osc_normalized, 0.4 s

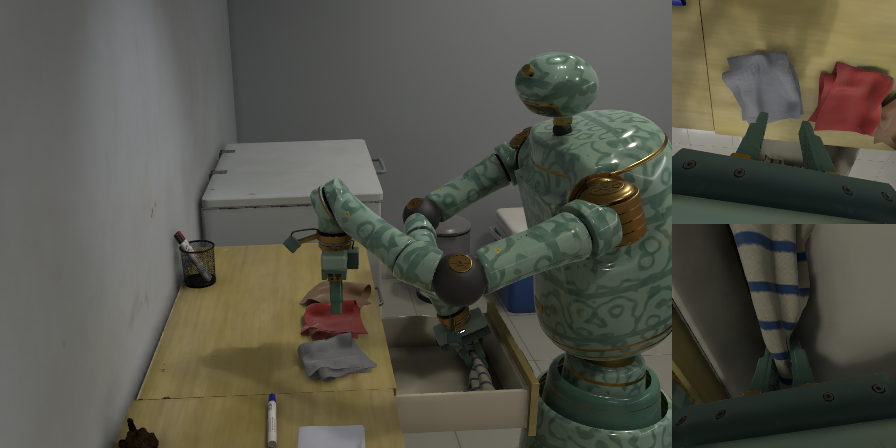R 306 61 660, -41 -1 -91, 91 0 -41, 16. L 612 147 864, 0 -1 -100, -9 -100 1, 40. Base. Camera 632 1461 1482, -2 -94 -33, -100 3 -3

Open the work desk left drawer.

[-0.001, 0.001, 0.020, 0.000, 0.000, 0.000, 0.82, 0.000, 0.000, 0.000, 0.000, 0.000, 0.000, 0.28, 0.000, 0.000, 0.000]
